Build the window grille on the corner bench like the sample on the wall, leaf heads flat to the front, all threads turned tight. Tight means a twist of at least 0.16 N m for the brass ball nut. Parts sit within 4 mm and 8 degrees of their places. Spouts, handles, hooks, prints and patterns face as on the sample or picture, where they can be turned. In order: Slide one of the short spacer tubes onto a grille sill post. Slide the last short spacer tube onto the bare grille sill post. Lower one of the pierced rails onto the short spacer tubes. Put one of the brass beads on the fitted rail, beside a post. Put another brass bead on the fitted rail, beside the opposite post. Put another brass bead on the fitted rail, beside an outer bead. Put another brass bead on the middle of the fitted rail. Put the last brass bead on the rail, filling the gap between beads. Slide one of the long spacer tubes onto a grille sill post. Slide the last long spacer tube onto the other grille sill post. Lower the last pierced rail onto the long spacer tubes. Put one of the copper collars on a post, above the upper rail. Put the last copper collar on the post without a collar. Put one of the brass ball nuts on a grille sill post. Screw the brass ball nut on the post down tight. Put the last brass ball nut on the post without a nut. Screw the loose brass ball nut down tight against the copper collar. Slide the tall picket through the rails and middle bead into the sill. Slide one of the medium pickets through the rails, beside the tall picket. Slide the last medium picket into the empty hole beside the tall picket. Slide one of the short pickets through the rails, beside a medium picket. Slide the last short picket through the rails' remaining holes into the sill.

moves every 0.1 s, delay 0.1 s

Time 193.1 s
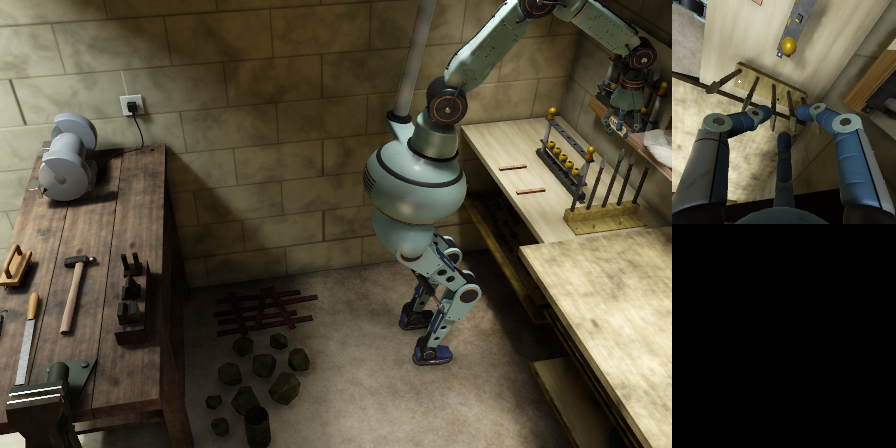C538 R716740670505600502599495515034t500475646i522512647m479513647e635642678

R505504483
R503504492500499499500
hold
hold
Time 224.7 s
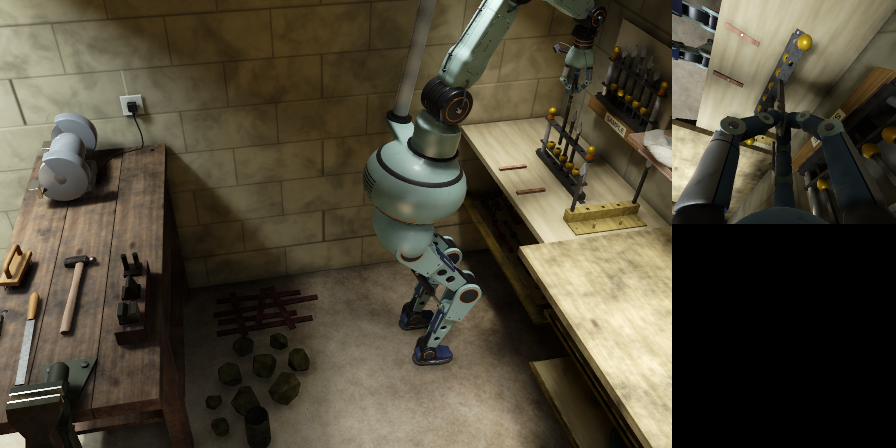C538 R697738735505600502598495519005t500487646i507505645m492504644e625637698

R500519501
R500520501
R500522500
R500526500
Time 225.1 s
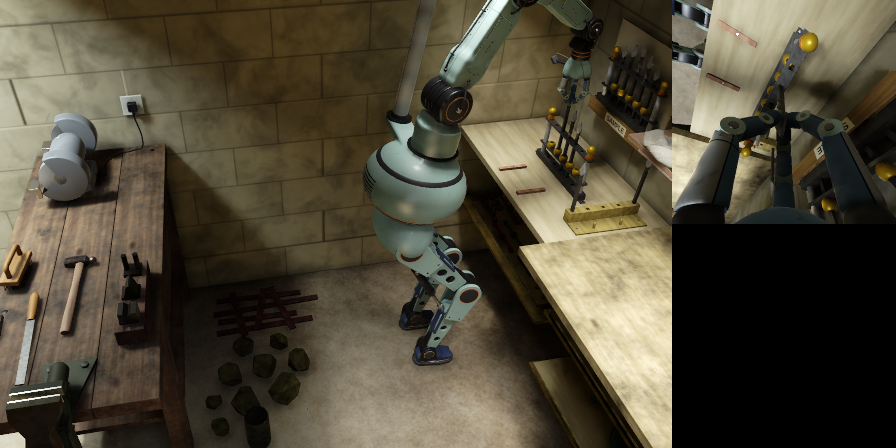C538 R697748736505600502598495519005t500487646i507505645m492504644e629640700

R500529500
R500523500
R500514500
R499506499
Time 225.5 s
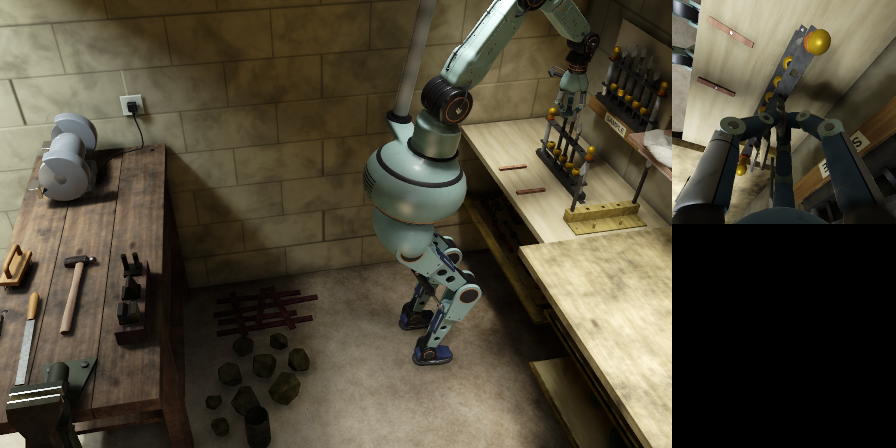C538 R697758736505600502598495519005t500487646i507505645m492504644e633643702

hold
R500500500
hold
Rt500518490i493490494m507492495
Rt500507497i498495498m502496498
Rt500499500i501500500m499500500
Rt500497500i503501500m497501500
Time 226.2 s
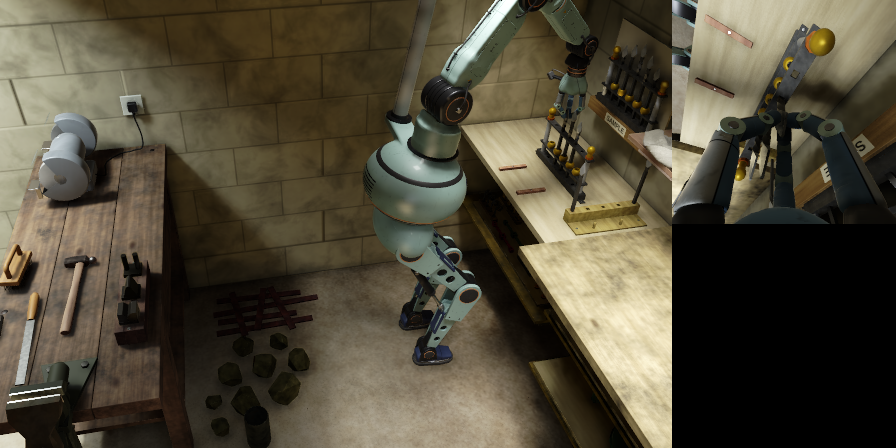C538 R697759736505600502598495519006t500487647i507506645m492505645e633643702

Rt500496499i505502500m495502500
Rt500493500i511505501m491505501
Rt500493500
Rt500496500
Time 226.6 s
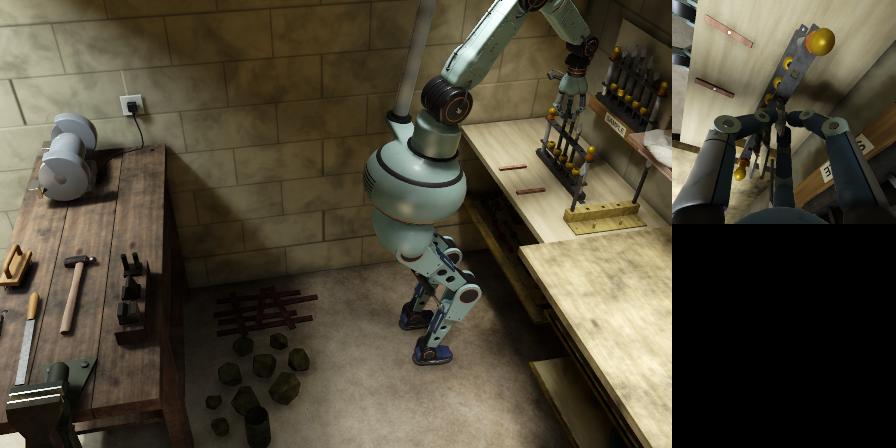C538 R697759736505600502598495519019t500481647i514509646m485508645e633643702

Ri503501501m498501501
R500495500
R500487500
R500478500
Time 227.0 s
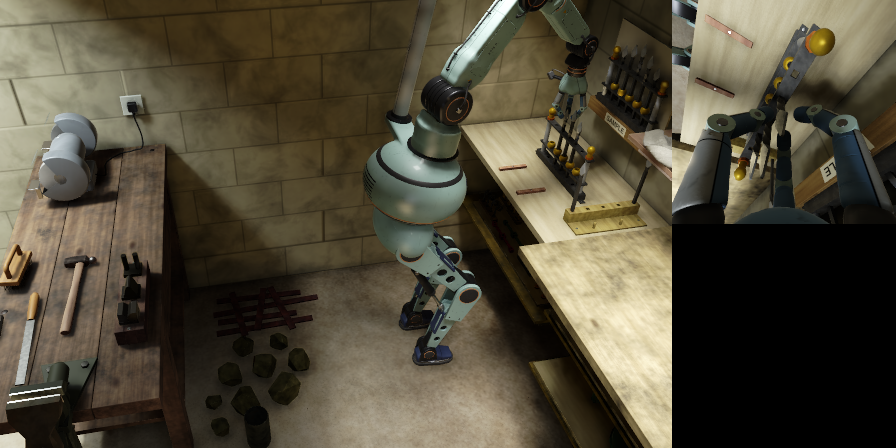C538 R697757736505600502598495519027t500478646i519511647m482510646e632642702

R501471499
R509468494499499501500
R519469486
R527477475499499501500
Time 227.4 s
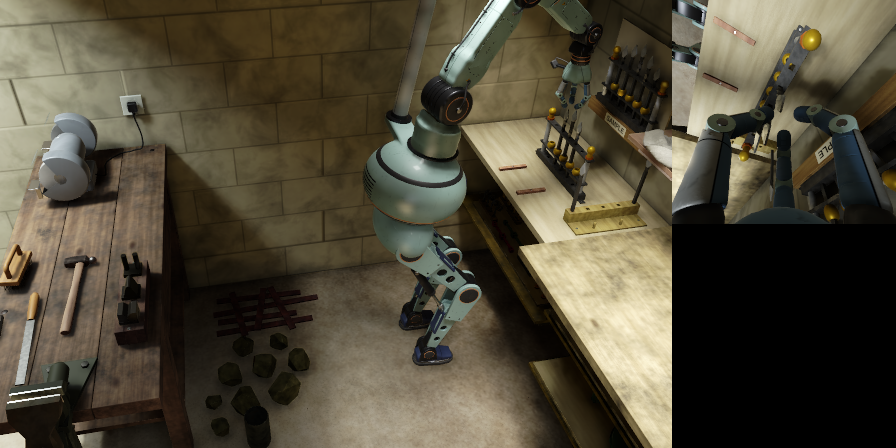C538 R700745734504600501598495520027t500478646i519511647m482510646e629640699

R531485466
R531495460500499500500
R530502457
R528506456
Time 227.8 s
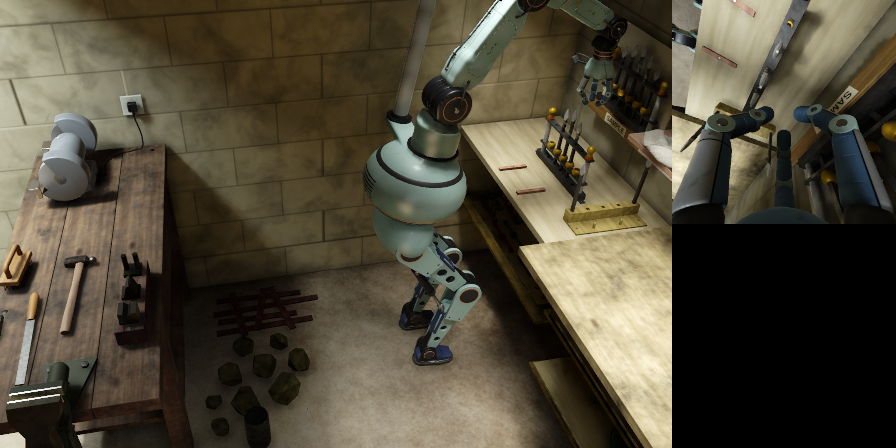C538 R713740719504600502598496521027t500478646i519511647m482510646e635643694

R528508455
R528509455500499499500
R528509455
R527509456
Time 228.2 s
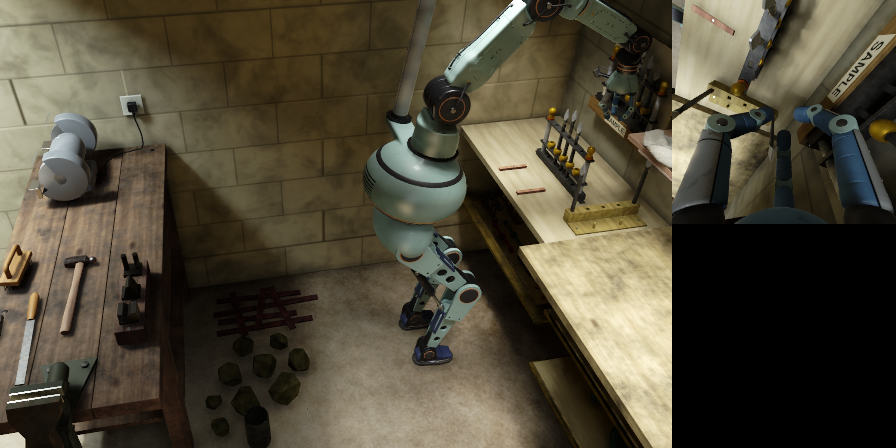C538 R725743700504600502597496522027t500478646i519511647m482510646e644649688

R527510456
R527511457
R526511458
R522510464
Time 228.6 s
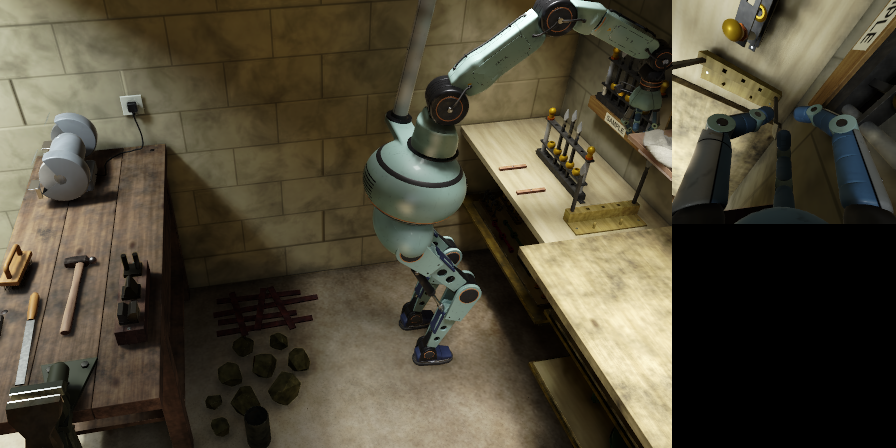C538 R737747681504600502597495522027t500478646i519511647m482510646e653658681

R517510471
R512509481
R507507490500500499500
hold
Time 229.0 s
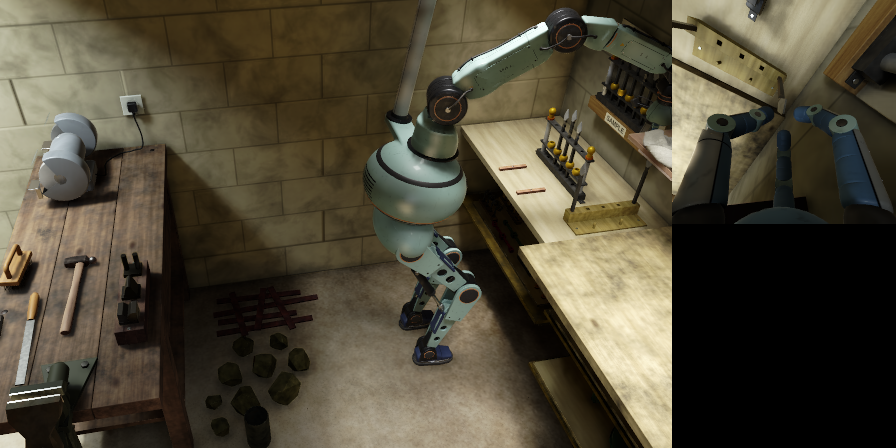C538 R744752669505600502597495523027t500478646i519511647m482510646e658664676

hold
R500500500
hold
R500501500
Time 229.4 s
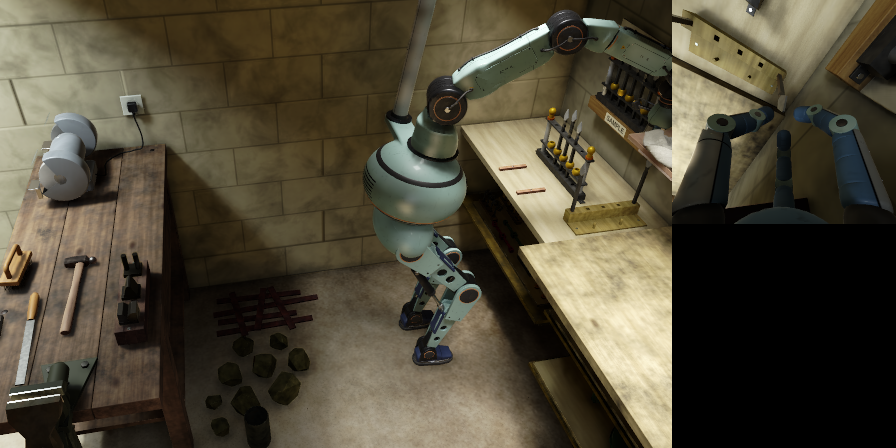C538 R744752669505600502597494523027t500478646i519511647m482510646e658664676

R500506500
R501512501
R502520501
R502526501
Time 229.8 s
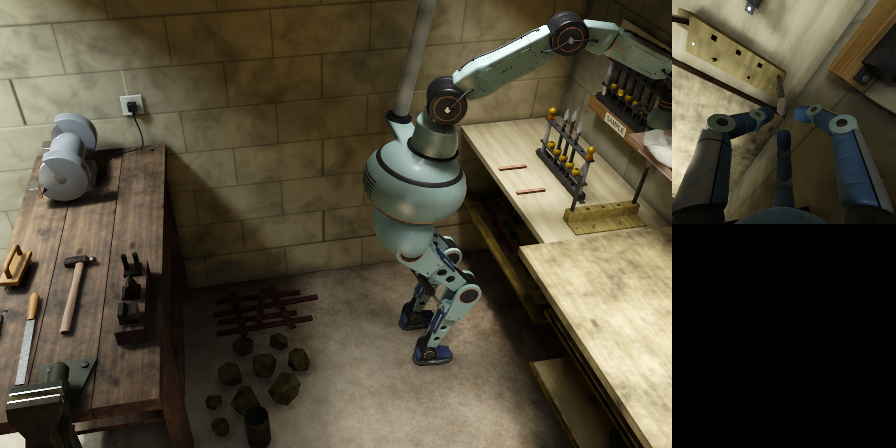C538 R745757669505600502597494522027t500478646i519511647m482510646e660666676

R501522500
R500514500
R500507500
hold
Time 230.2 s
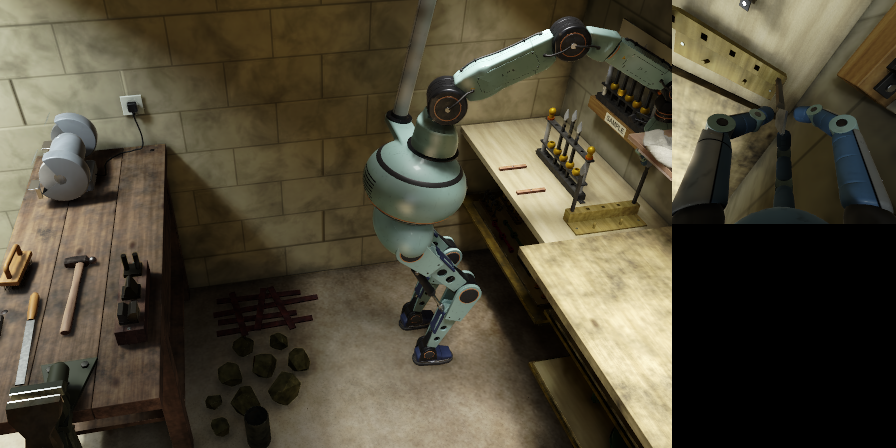C538 R745764669505600502597495522027t500478646i519511647m482510646e661669676

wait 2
Rt500504500i495497500m504498500
hold
Rt500504500i495497500m504498500
Rt500504500i495497499m504498500
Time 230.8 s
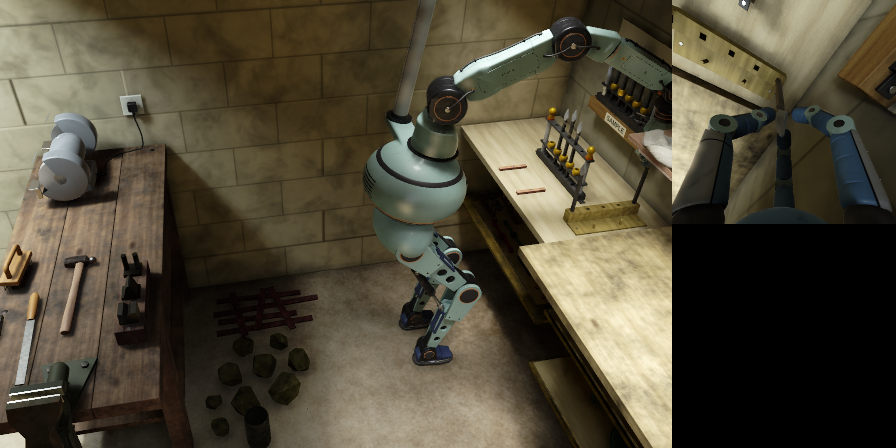C538 R745764669505600502597494522020t500482646i515509647m485509646e661669676

Rt500504500i495497500m504498500
Rt500504500i495497500m504498500
Rt500505500i496498500m504497500
Rt500499500i500500499m504497500
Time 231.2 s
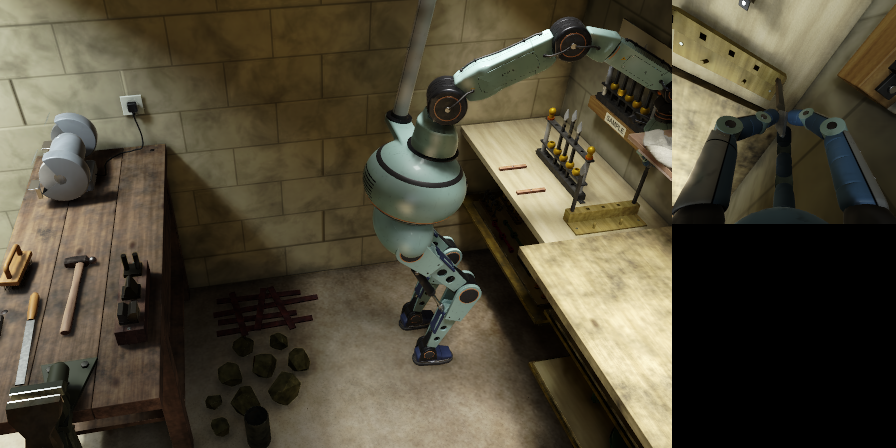C538 R745764669505600502597494522011t500485647i510506647m489507647e661669676

Rt500501500i498499499m501499500
Rt500507497i491494495m507496496
Rt500515493i483490490m514492490
Rt500519490i479487485m520488485
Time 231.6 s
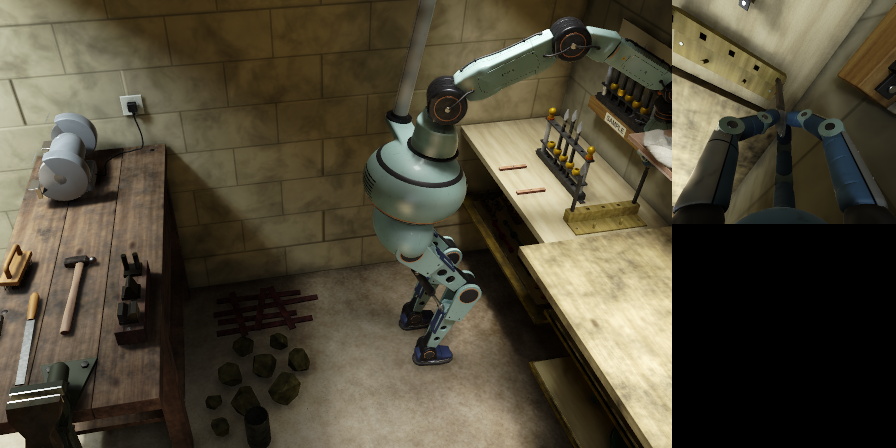C538 R745764669505600502597494522005t500487647i507506646m492506646e661669676

R500499500i482487486m518488487
R500497500t500517490m517488487
R501493500m516488488
R501487500i483486487
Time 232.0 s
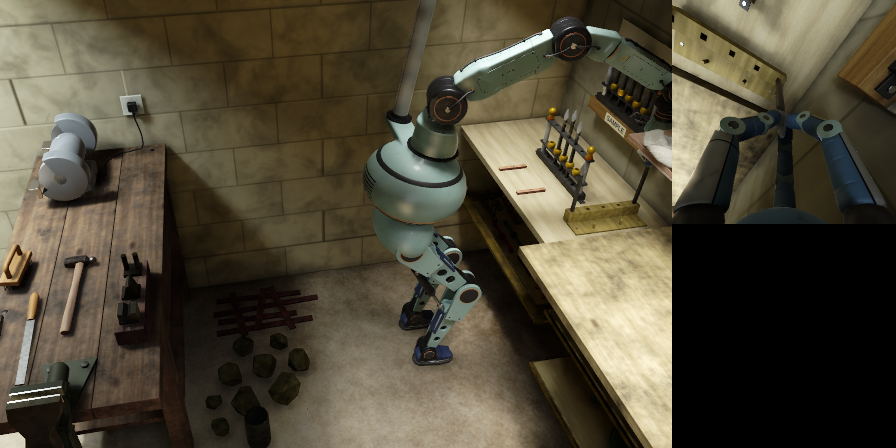C538 R745763670505600502597495522004t500488646i506506645m493506645e661669676

R500481500
R499474501
R496469504
R490465510i484486487m515487488
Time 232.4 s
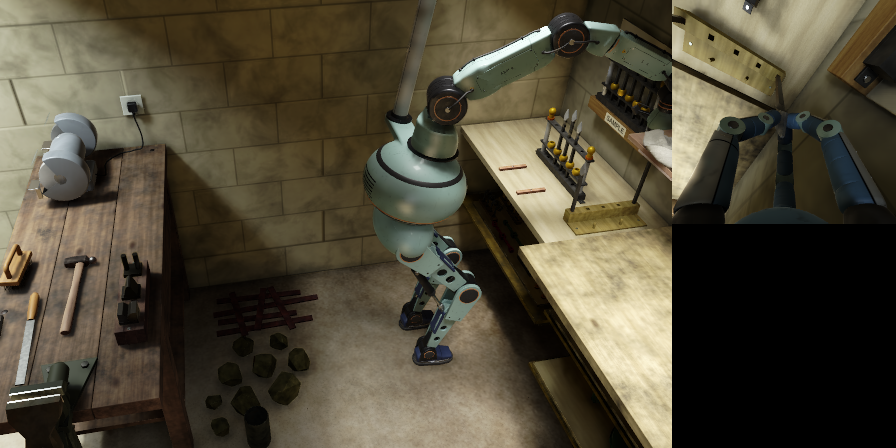C538 R745753670505600502597494522004t500487646i506505645m493505645e658665677

R483463517
R479461521
R477459524
R475458526500501501500
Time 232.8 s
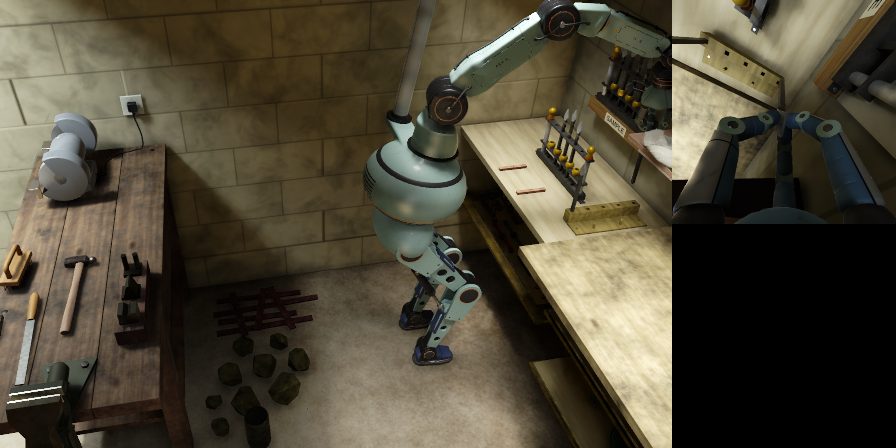C538 R736736679506600502597494523004t500487646i506505645m493505645e648653681

R473458528i485485487m515487488
R472460528
R471465529
R470473531500501500500
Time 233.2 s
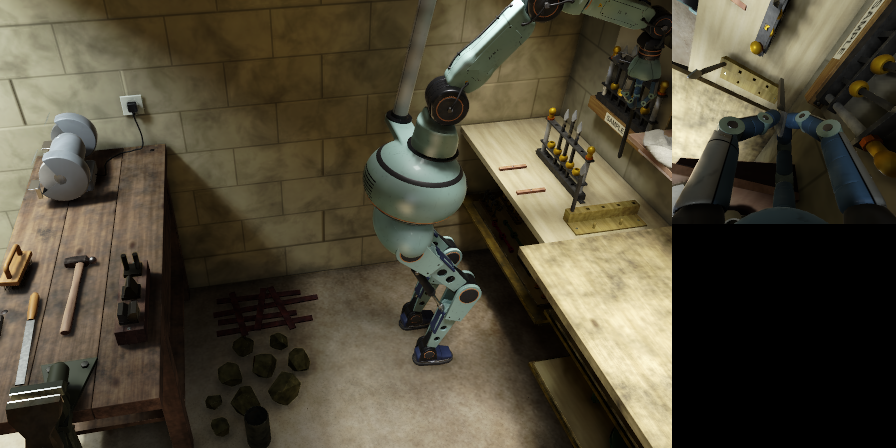C538 R724719691505600502597494522004t500487646i506505645m493505645e635642685

R472486530m514487489
R475498527
R480507520
R487510513i486485488m513487489
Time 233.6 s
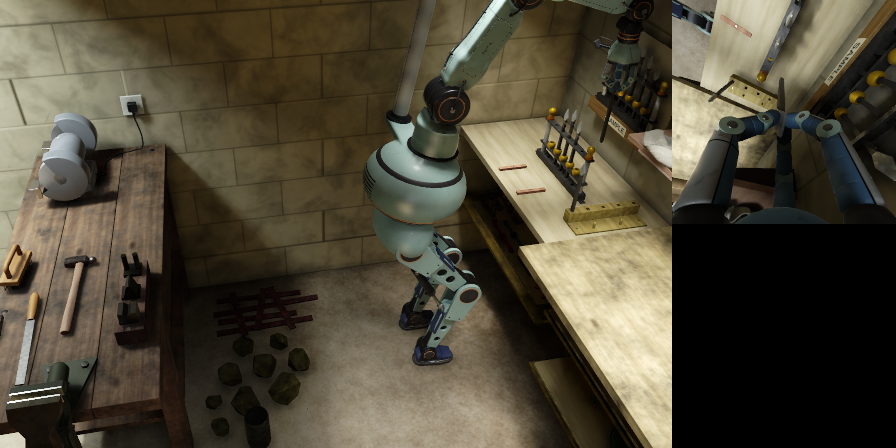C538 R713717702506600501598494521004t500486646i506504645m493504645e626636688

R493509507
R497506503
R499503501
hold
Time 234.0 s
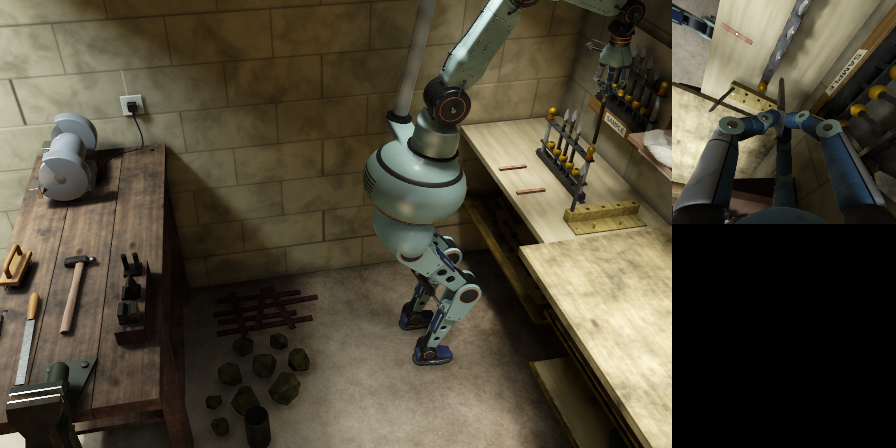C538 R711720704505600502598495521004t500486646i506504645m493504645e625636689

hold
hold
R499500499
R496501499t500519489i487484488m512487490
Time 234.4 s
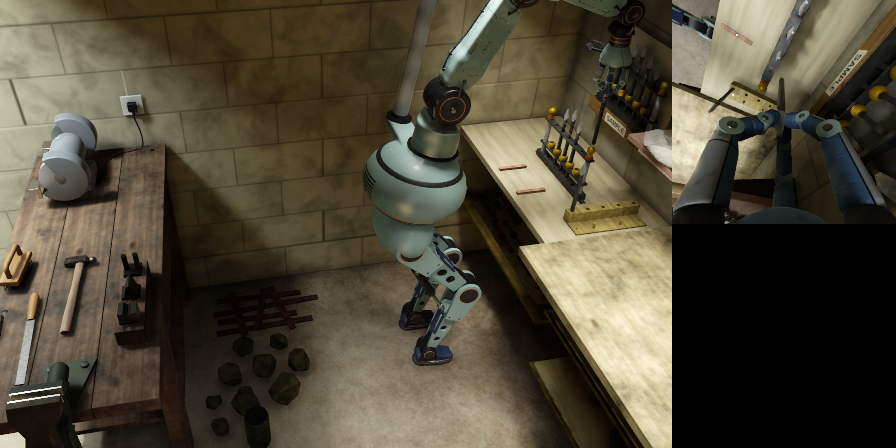C538 R711720704505600502598495521004t500486646i506504645m493504645e625636689

R492502498
R489502498
R486504497500499500500
R484505497
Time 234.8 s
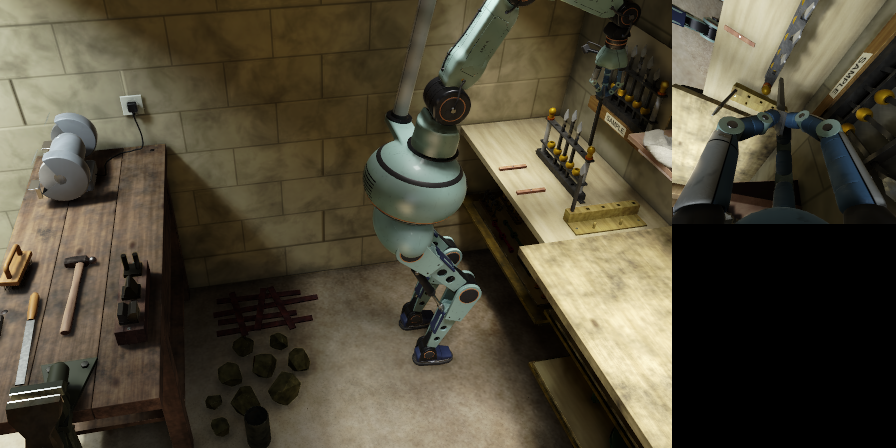C538 R707722703505600502598495521004t500486647i506504645m493504645e621634688

R487508498
R492511499
R497510499
R499508499500499501500i488484489m511487491
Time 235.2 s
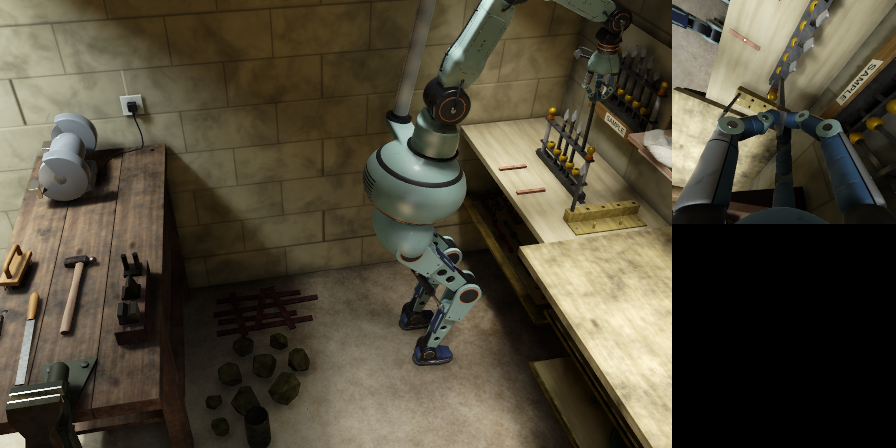C538 R703726702505600502598495522004t500486646i506504645m493504645e619633688

R500505500
R500503500500500500500
hold
hold
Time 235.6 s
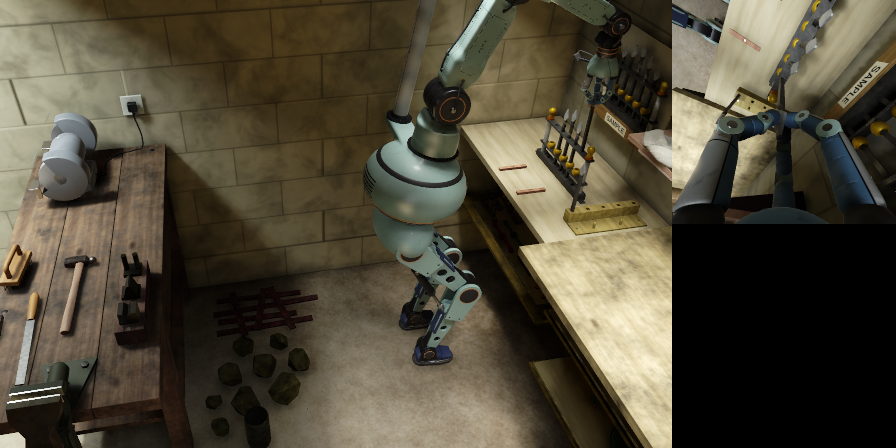C538 R703728702505600502597495522004t500486647i506504645m493504645e620633688

R500499500
hold
R500500500
R500505500t500520488i489484489m510487491
R501512500
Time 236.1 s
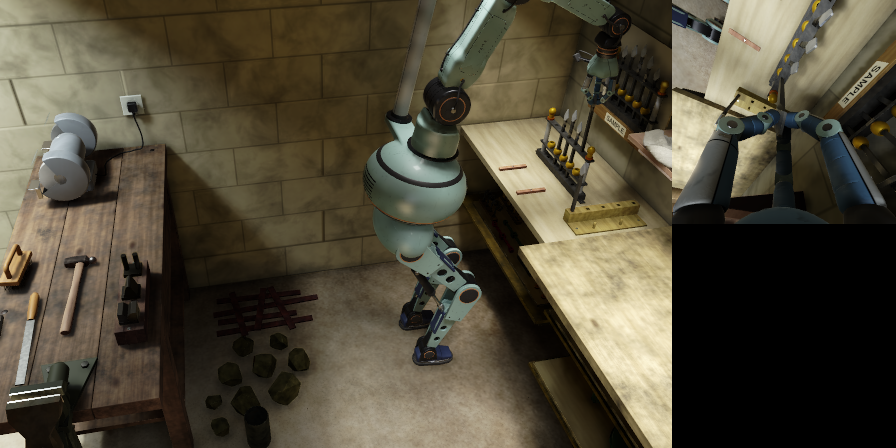C538 R703729702505600502597495522004t500486647i506504645m493504645e620633688

R503523501
R505533501
R504532501
R502525501
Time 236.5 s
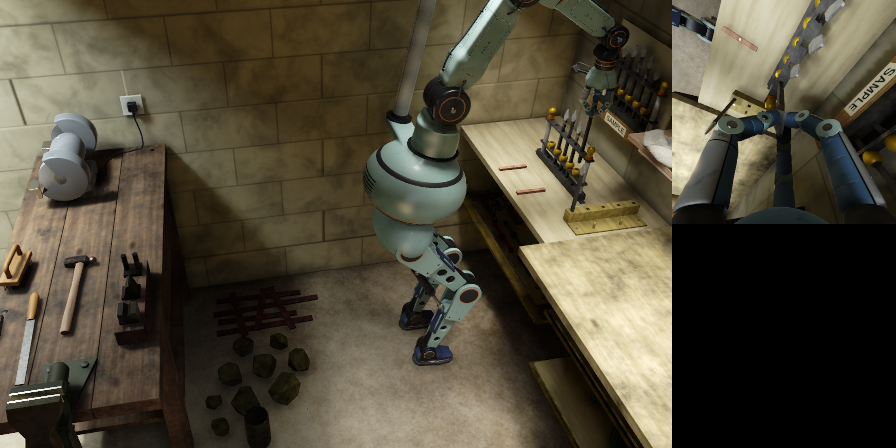C538 R704741703504600502597495522004t500486646i506504645m493504645e626636689

R501521500i490484490m509487492
R500519500
R500520500
R500522500
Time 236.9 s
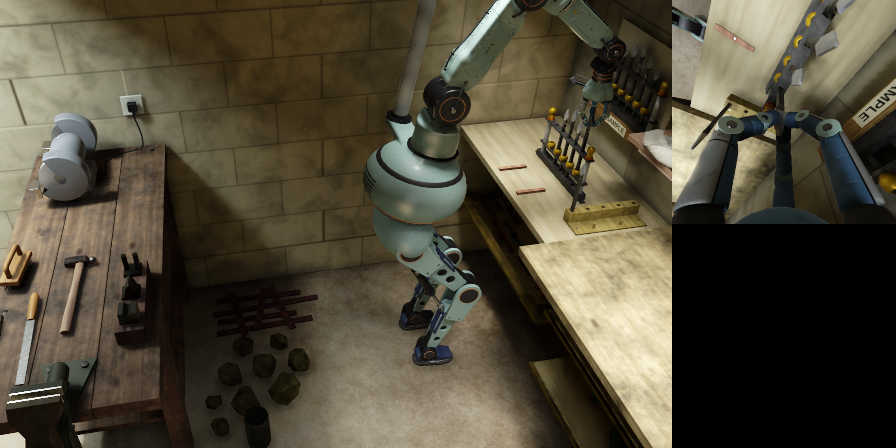C538 R705750703505600502597495522004t500486646i506504645m493504645e631639690

R500526500
R500529500
R500525500
R500516500
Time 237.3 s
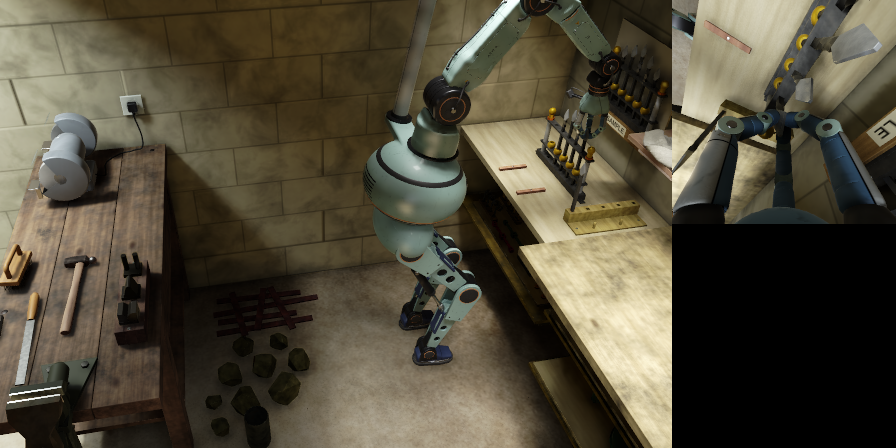C538 R705762703505600501597495522004t500486646i506504645m493504645e636643691

R499507500
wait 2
R500500500
R500501500t500518490i491487492m508489493
Rt500508496i496494497m503495497
Rt500499500i501500500m499500500
Rt500497500i503501500m498501500
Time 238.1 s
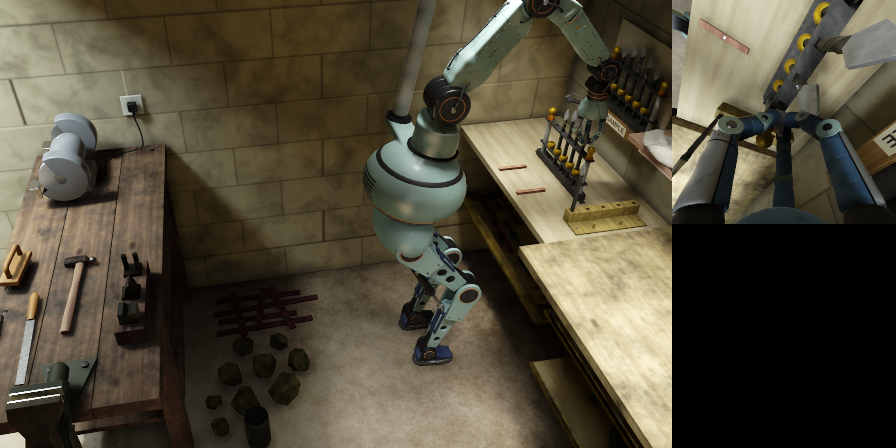C538 R705764703505600501597495522005t500485647i507504646m492504645e637644691

Rt500496500i504502500m496502500
Rt500492499i511506500m490506500
Rt500493500i511506501m489506501
Rt500498500i508504501m493504501
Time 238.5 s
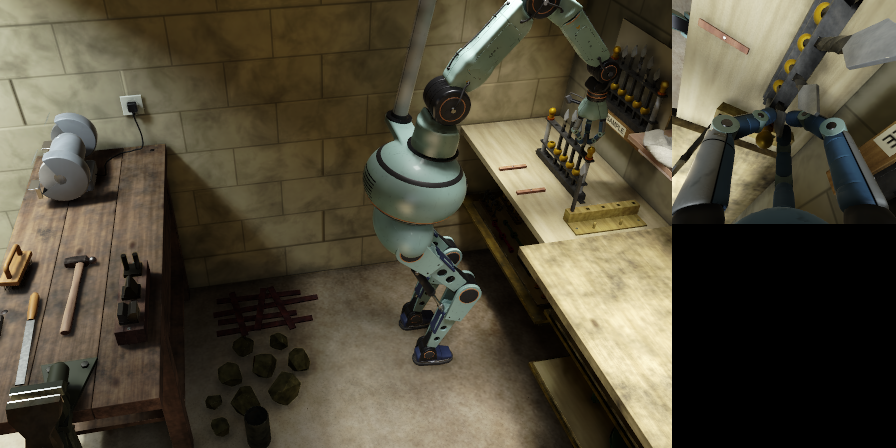C538 R705764703505600501597495522019t500479646i513508646m487507645e637644691

R500499500m497502501
R500494500
R500487500
R500479500
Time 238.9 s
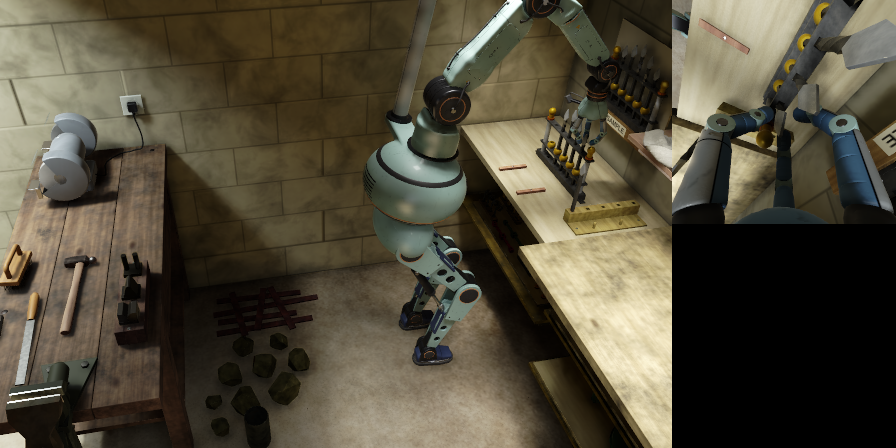C538 R705762703505600501597495522027t500478646i518510646m482510646e636643690

R500474499
R497470489
R493469477501501500500
R488473464
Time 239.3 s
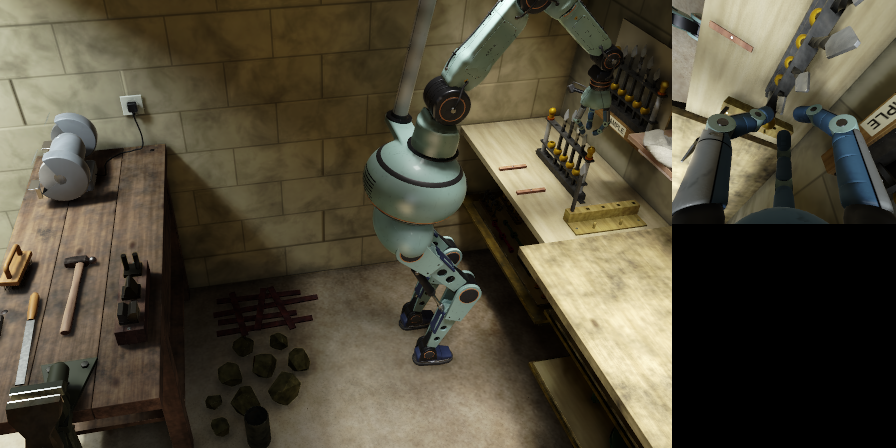C538 R704751700505600502597495522027t500478646i518510646m482510646e628638688

R484478455500501500500
R482486450
R481493450499501501500
R481501449
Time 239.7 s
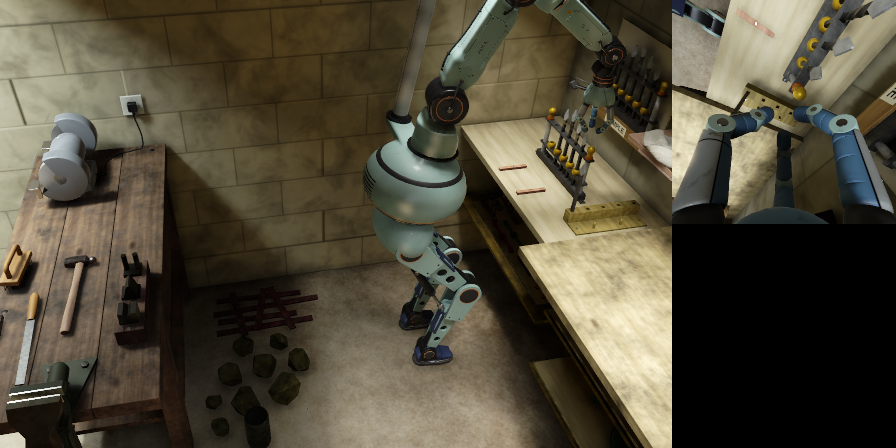C538 R697743680506600503598494520027t500478646i518510646m482511646e620633682

R482509452
R485516460500501500500
R490520470
R495518482
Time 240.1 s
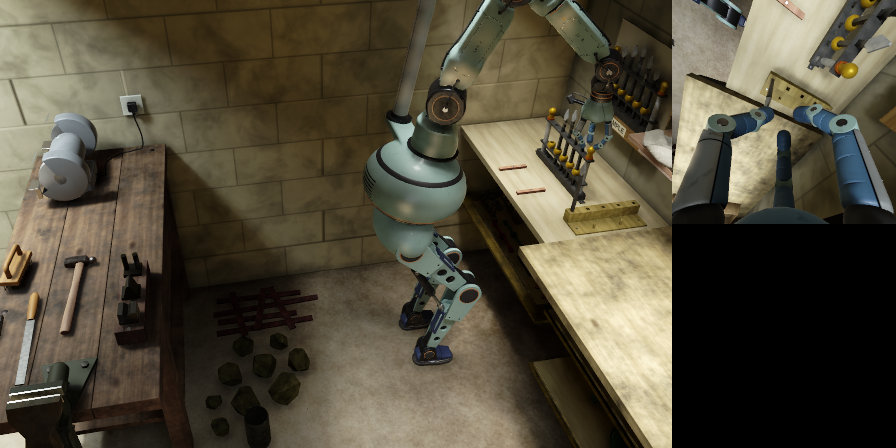C538 R690747661506600503598494519027t500478646i518510646m482511646e620633678

R497514492
R499508498
R500502500
hold
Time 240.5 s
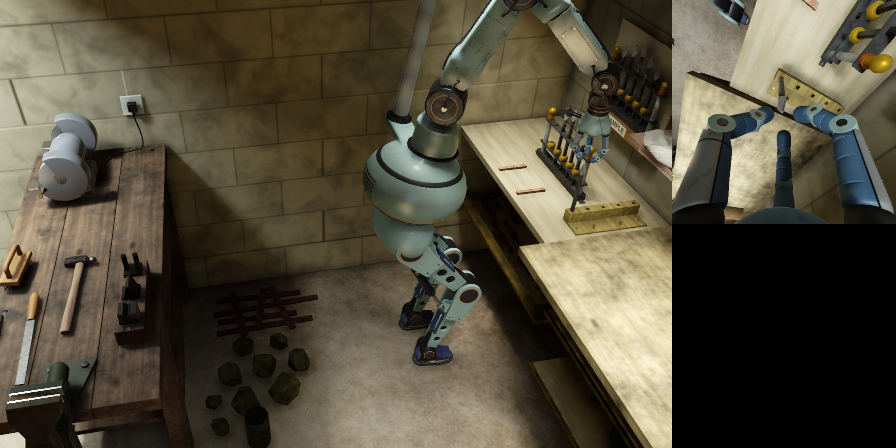C538 R689752658505600502598494519027t500478646i518510646m482511646e622634677

hold
R501507500
R501514500499500500500
R501521500
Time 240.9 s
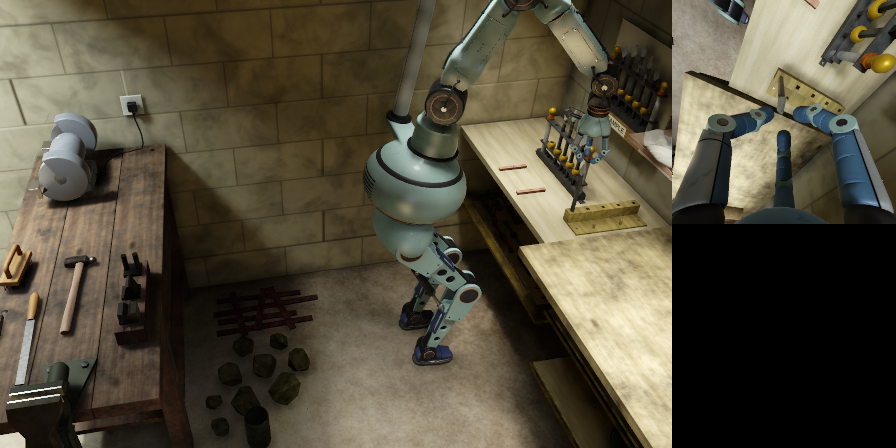C538 R689755658505600502598494519027t500478646i518510646m482511646e624635676

R502525500
R501520500
R501513500
R500506500
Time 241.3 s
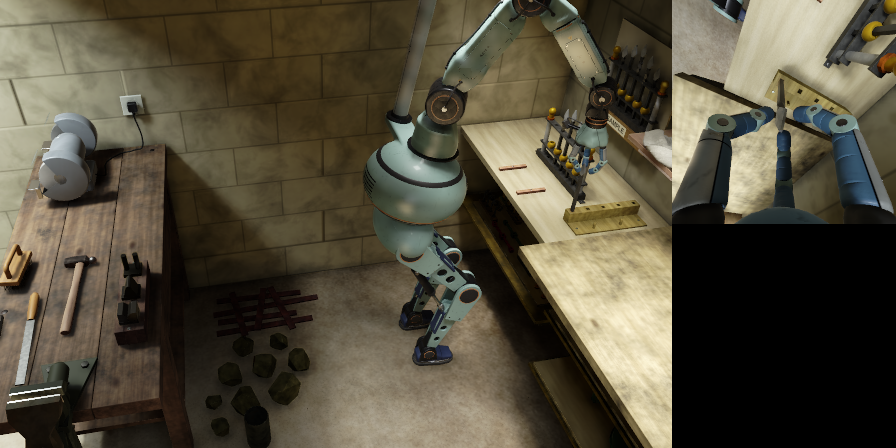C538 R690763658505600501598495519027t500478646i518510646m482511646e629638675

hold
R500500500500501500500
hold
hold
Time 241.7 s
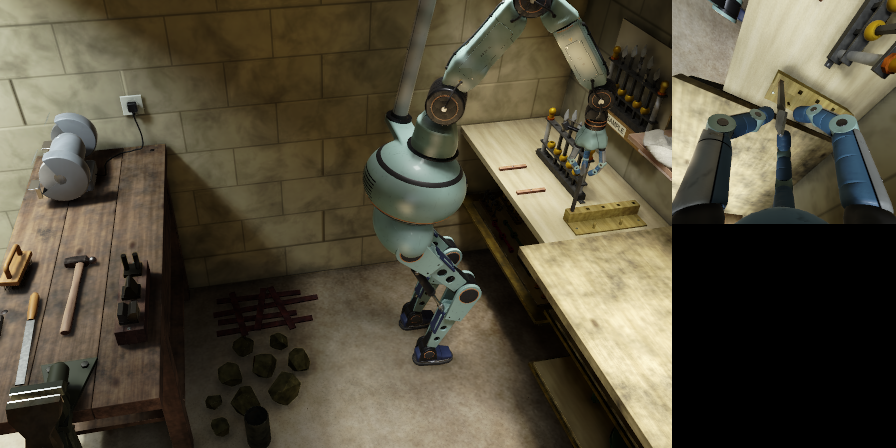C538 R690764658505600501598495518027t500478646i518510646m482511646e629638675

Rt500505500i496498500m504498500
hold
Rt500505500i496498500m504498500
Rt500505500i496498500m504498500
Rt500505500i496498500m504498500
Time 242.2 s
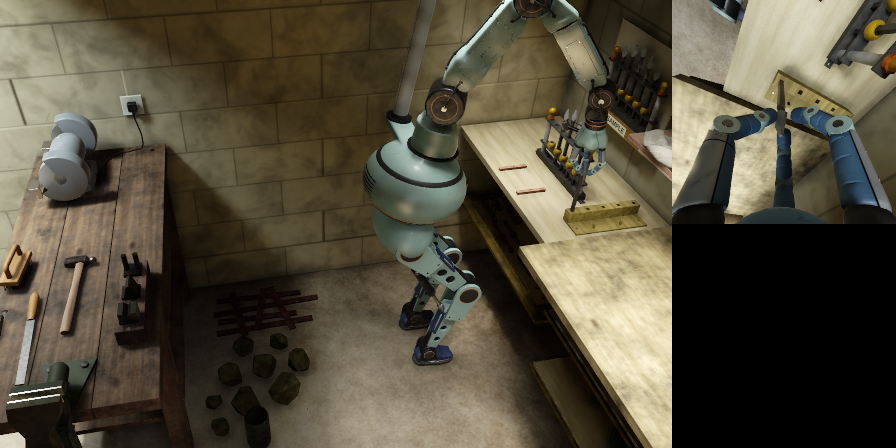C538 R690764658505600501598495518018t500484646i515508647m485509646e629638675

Rt500505500i496498500m504498500
Rt500505500i495498500m504497500
Rt500503499i496498498m504497498
Rt500509495i488493493m512493493
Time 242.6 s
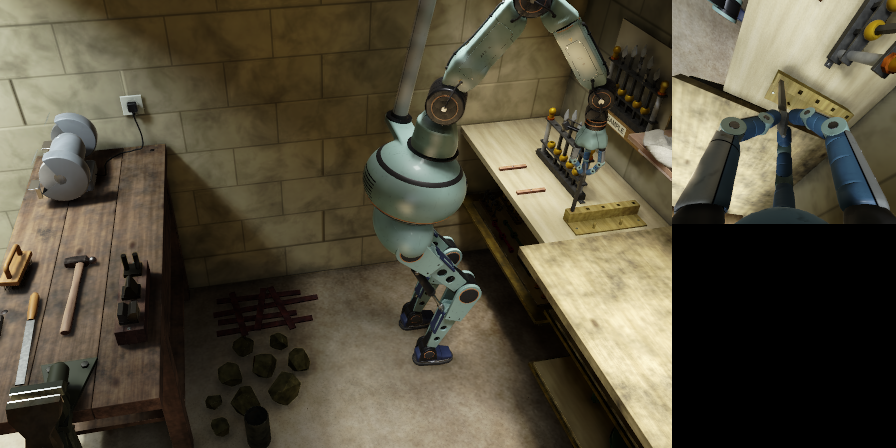C538 R690764658505600501598495518011t500488647i512507647m488507647e629638675

R500500500t500515491i482488487m519489487
Rt500517490i482487486m519488486
R500498500i485487488m515488489
R500495500m513488490
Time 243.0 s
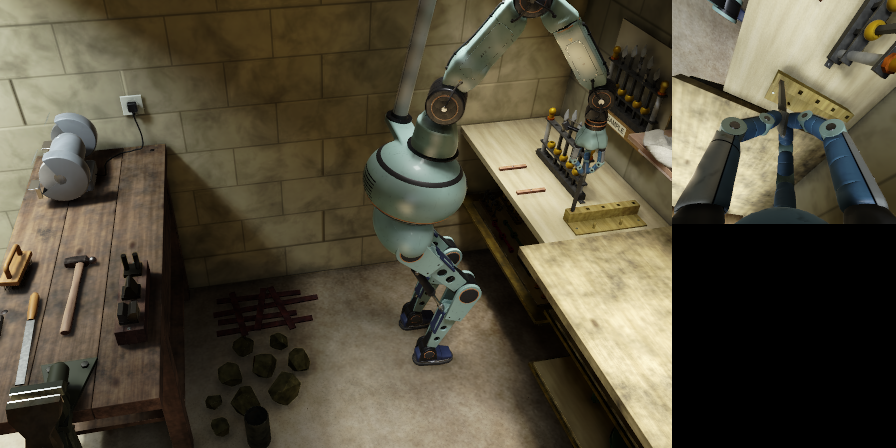C538 R690764658505600501598495518004t500489646i507506645m494507644e629638675

R500490500i486487489m512487490
R500485500
R500481500
R500476501
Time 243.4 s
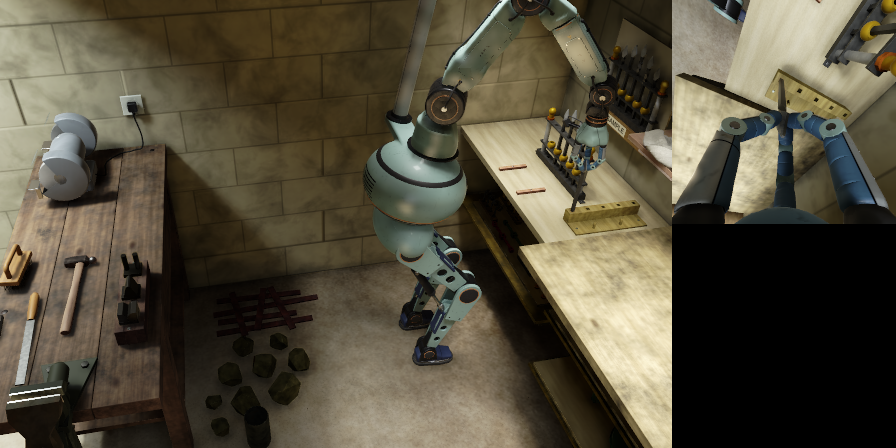C538 R690759658505600501598495518004t500488646i507506645m493506644e626636676

R500475510i487486489m512487490
R500476520501500501500
R500476530
R501476536502499501500t500517490i488486490m511486491
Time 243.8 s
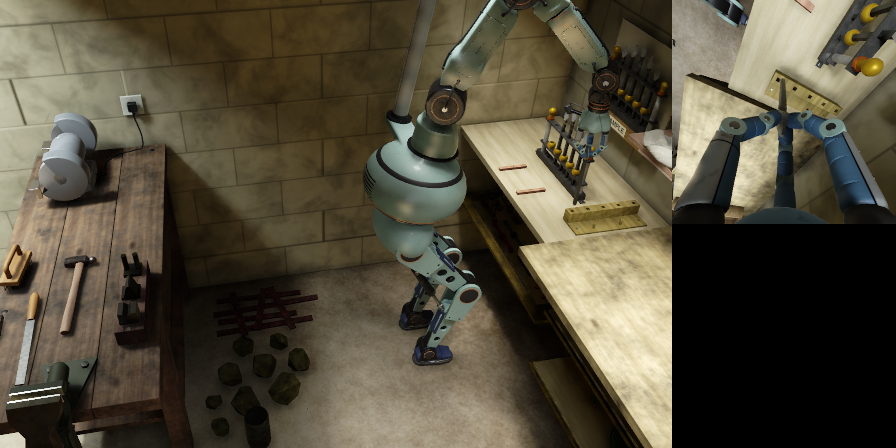C538 R690748665504600502598495518004t500488646i507506645m493506644e619633679

R501475541502499502500
R500475544502500502500
R501474547502500502500
R501474548t500518489i489486490m510486490
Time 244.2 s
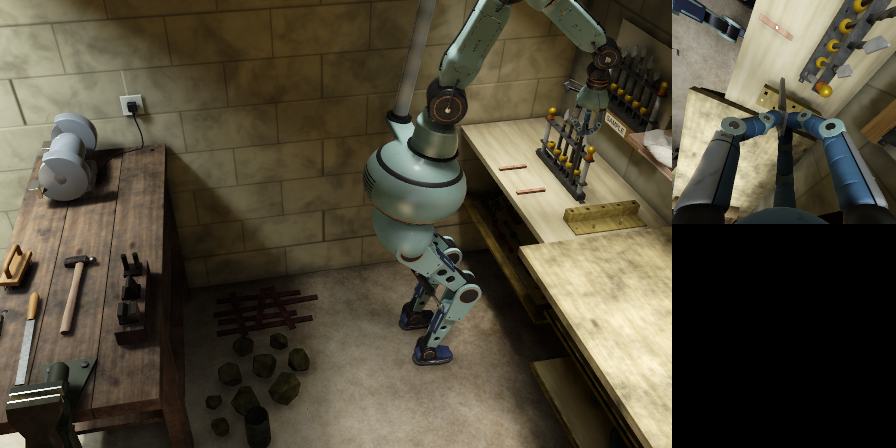C538 R690738682502600504598497519004t500488647i507505645m493506645e613630684

R501475548502500501500
R501476548502500501500
R501476548503500502500m509486491
R502476548503500502500
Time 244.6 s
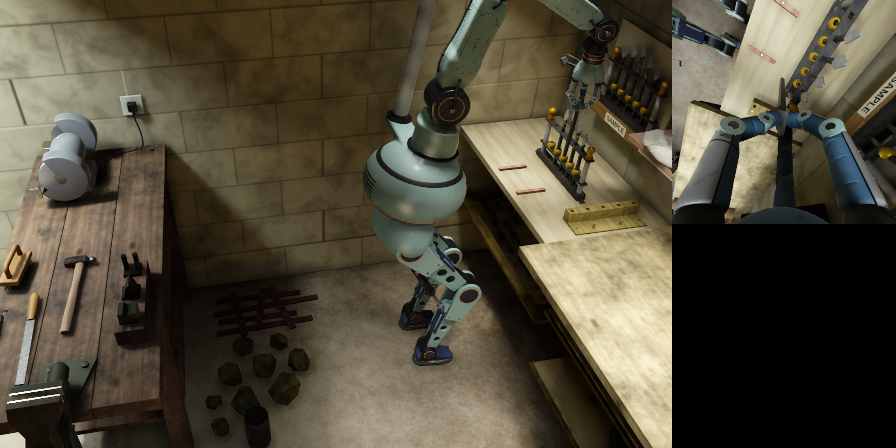C538 R690727703500600506598498519004t500487646i508505645m493505644e611630687

R503476548503500502500i490486491m508486492
R503477549503500503500
R505480548503500503500
R509483549
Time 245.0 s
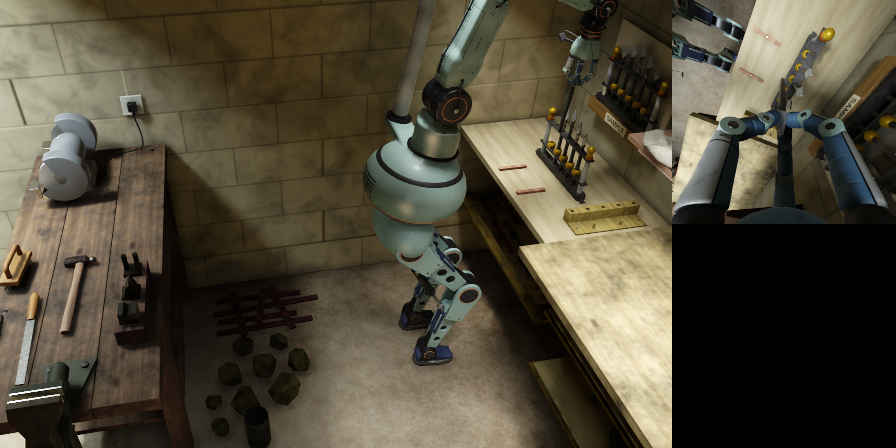C538 R691716727496599510598502519004t500487646i508505645m493505645e615631691

R514490545500499499500
R517498541497499497500
R519506533496500495500t500519488i491486491m507486492
R518511523496500494500
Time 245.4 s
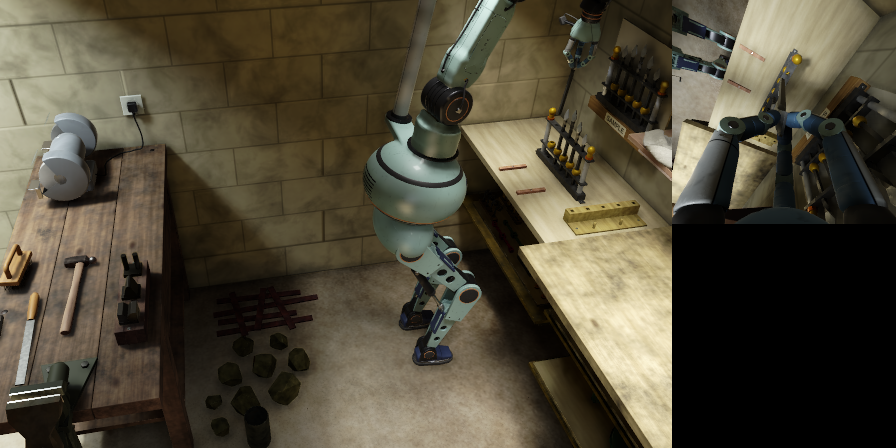C538 R697714743498600506598501520004t500487646i508505645m493505645e623637699

R513512514497500495500
R507511507498500497500
R504507502i492486492m506486493
R501504500
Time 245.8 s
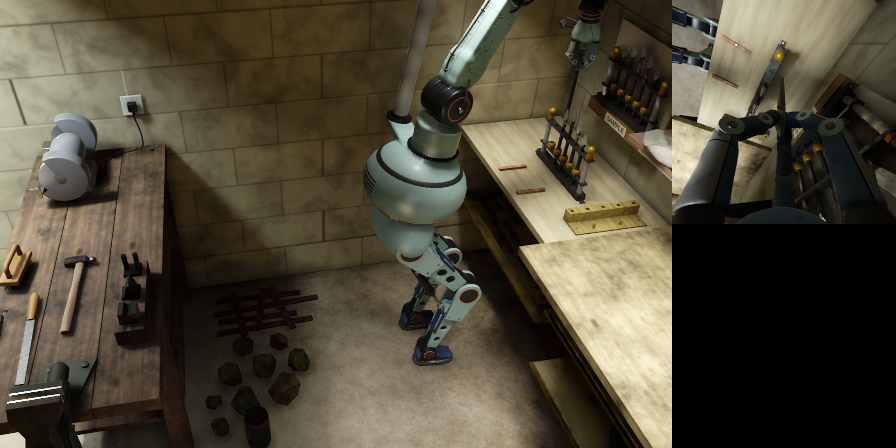C538 R702719748504600502598496520005t500487646i508504645m493505645e627639702

hold
R500500500
hold
hold
